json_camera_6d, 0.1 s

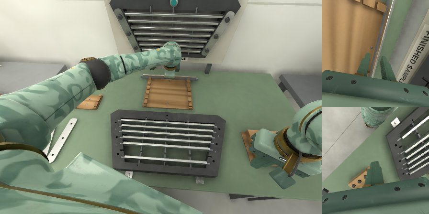R 270 159 372, -1 61 79, -85 -43 32, 0. L 47 -180 721, 3 12 99, 6 -99 12, 27. Base. Head 23 53. Camera 544, 0 -61 -80
{"right": {"position": [0.270, 0.159, 0.372], "rotation": [-0.534, 0.669, -0.518, -0.846, -0.428, 0.320], "gripper": 0.000}, "left": {"position": [0.047, -0.180, 0.721], "rotation": [-0.997, -0.060, 0.039, 0.064, -0.991, 0.116], "gripper": 0.027}, "base": [0.000, 0.000, 0.000], "head": [0.408, 0.920]}

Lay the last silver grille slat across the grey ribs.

{"right": {"position": [0.270, 0.159, 0.372], "rotation": [-0.534, 0.668, -0.518, -0.846, -0.428, 0.319], "gripper": 0.000}, "left": {"position": [0.049, -0.187, 0.747], "rotation": [-0.997, -0.058, 0.046, 0.062, -0.992, 0.109], "gripper": 0.027}, "base": [0.000, 0.000, 0.000], "head": [0.407, 0.919]}
